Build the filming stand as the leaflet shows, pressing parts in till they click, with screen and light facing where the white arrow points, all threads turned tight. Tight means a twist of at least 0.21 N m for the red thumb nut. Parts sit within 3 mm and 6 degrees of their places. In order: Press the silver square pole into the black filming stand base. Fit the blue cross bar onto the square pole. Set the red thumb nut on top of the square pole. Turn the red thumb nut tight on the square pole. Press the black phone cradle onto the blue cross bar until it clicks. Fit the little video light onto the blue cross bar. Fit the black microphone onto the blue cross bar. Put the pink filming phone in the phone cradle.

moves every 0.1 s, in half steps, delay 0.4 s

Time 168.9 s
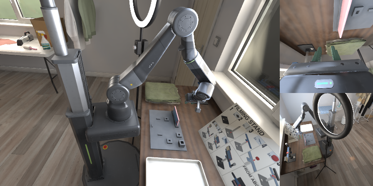C535 R591648431502582557400500504032e543518405

R480510491
R489504496
hold
hold
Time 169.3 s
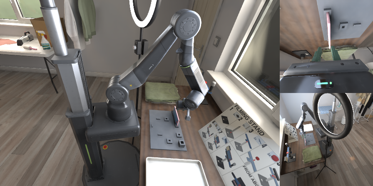C535 R578656424502582557400500504032e545520401

hold
R497516507
R498534512500498500500
R499544516
R498544514
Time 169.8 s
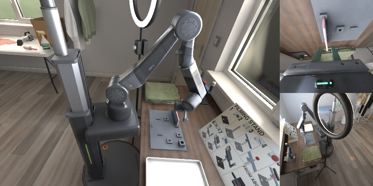C535 R575658422502582557400500504032e546520399

R498534511
R497524509
hold
R498502502
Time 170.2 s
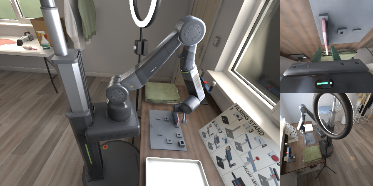C535 R575665425501582557400500503032e551525401

hold
R500500500500500500468
hold
hold
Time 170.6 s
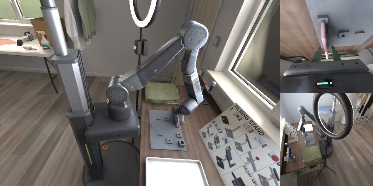C535 R575670426501582557400500503032e556529402

hold
hold
R498498500
hold
hold
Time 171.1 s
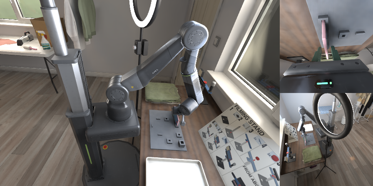C535 R576670426501582557400500503032e556529402

R498488500
R498472500
R498460500
R496460501
R498470500
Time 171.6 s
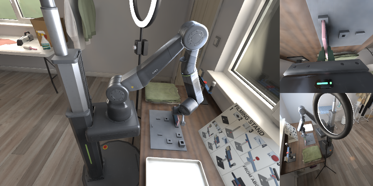C535 R576670426501582557400500503007e556529402

R498484498
hold
hold
hold
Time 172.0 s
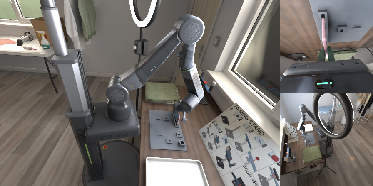C535 R575662427501582557400500503007e550524402

R511490514
R523480531
R534470547
R542462558502500498500
R549458565
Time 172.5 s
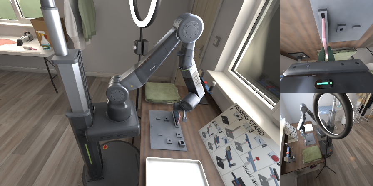C535 R576661427501582557400500503007e549523402

R554454570
R555452572
R555452572
R557454572
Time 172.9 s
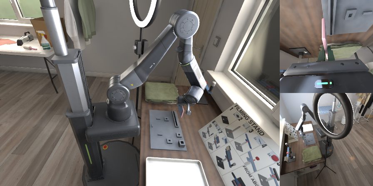C535 R584654437502582557400500503007e546520408

R557454572
R555452572
R555452572
R555452572
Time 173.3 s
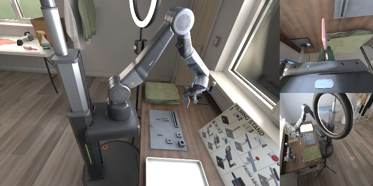C535 R596645453502582557400500502007e542519417

R555454572
R556452570502502498500
R556454570
R552454568
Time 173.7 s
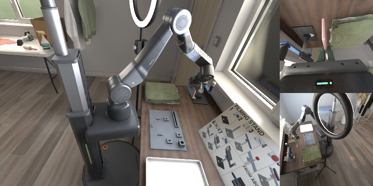C535 R609635469501582557400500502007e542520424

R547458563
R538464548
R528472536
R518480523
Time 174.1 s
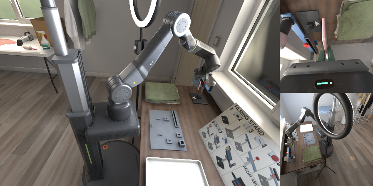C535 R621625485502582557400501503007e544524431

R511488514
R505494505
hold
hold
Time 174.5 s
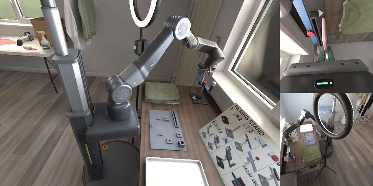C535 R629619495503582557400501503007e547528436

R498496498
hold
hold
hold
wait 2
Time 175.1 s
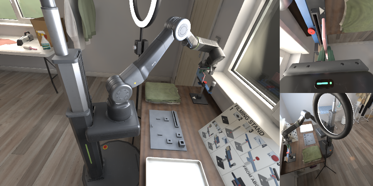C535 R630618497503582558400501503007e547530437

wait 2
R515500495498502500500
R529502493
R527508493
R517510495
R508510497
R502512498
R500510498
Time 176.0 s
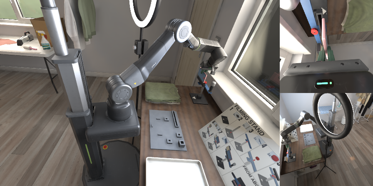C535 R634619496503582557400501504007e549532437

R498508498
R498508498500500500500
hold
hold
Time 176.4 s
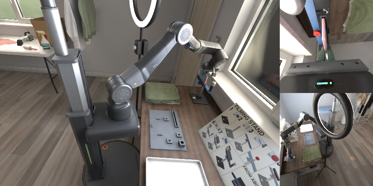C535 R636621496503582557400501504007e552535438

hold
hold
R498504498
R498512498
R500516500
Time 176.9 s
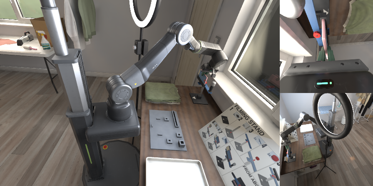C535 R636623496503582557400501504007e552535438

R500512500
R498506498
hold
hold
R498498498
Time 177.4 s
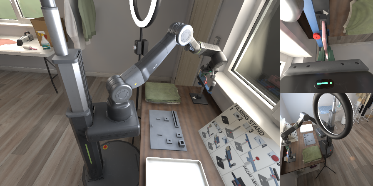C535 R636625496503582557400500504007e553536438

hold
hold
hold
hold
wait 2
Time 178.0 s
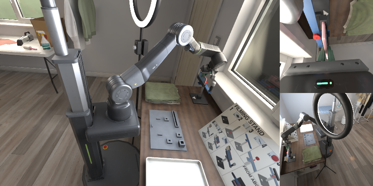C535 R636626496503582557400501504007e553536438

hold
R498496498500500500520
R498498498
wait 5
R499488496
R498474490
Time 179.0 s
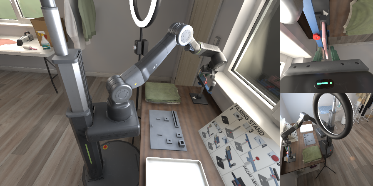C535 R636626496503582557400501504027e553536438

R495460485
R493452481
R487456482
R481470483500500500525
R475478482
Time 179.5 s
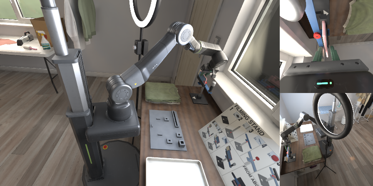C535 R636622494503582557400501505027e552535437

R466478479
R455472475
R446466470
R448466470
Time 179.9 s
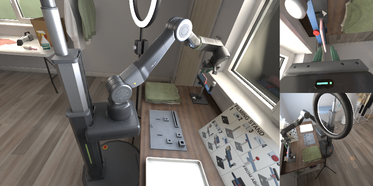C535 R633615491503582557400501505027e549530434

R457472475
R469482483
R480488489
R489492494
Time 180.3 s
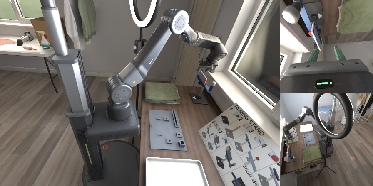C535 R623609485503582557400501505052e541521430

hold
hold
hold
hold
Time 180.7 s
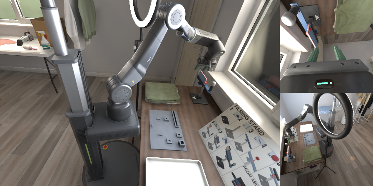C535 R618605482503582557400501505052e535516427

hold
hold
hold
hold
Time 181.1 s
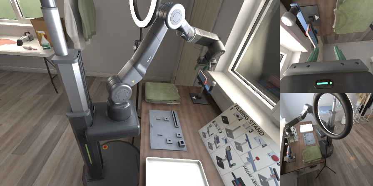C535 R618605482503582557400501505052e534515427

hold
hold
hold
hold
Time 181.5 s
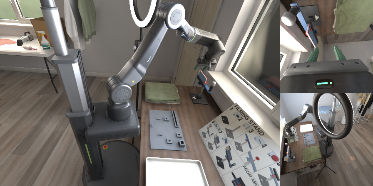C535 R618605482503582557400501504052e534515427

done
